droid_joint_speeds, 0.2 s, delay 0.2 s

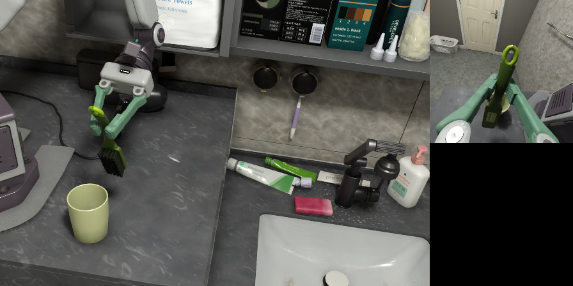R joints 22 42 123 -54 74 -13, 171 -250 238, -74 -55 -40, -60 80 0, 11. Camera -111 -850 703, 53 60 -60, 79 -61 9

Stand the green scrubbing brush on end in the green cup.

[0.07, 0.29, 0.16, -0.13, 0.11, 0.37, 1.00]
